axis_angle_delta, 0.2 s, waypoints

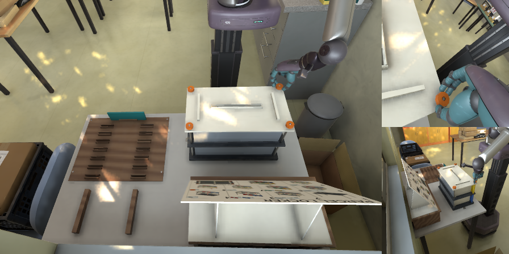R 337 181 257, 0 0 -100, -70 -72 0, 25, tips 15 27 124, 24 67 125, 6 67 125, -10 40 66, -21 39 59. Base. Camera 999 -123 917, -57 -6 -82, -3 100 -6

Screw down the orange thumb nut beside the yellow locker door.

position: 0.0 0.0 0.0; rotation: -0.02 0.02 -1.00 4.0; gripper: 2.2; thumb: 0.0 -0.1 0.0; index: 0.0 -0.3 0.0; middle: 0.0 -0.4 0.0; ring: 0.0 0.0 0.0; little: 0.0 0.0 0.0
base: 0.0 0.0 0.0
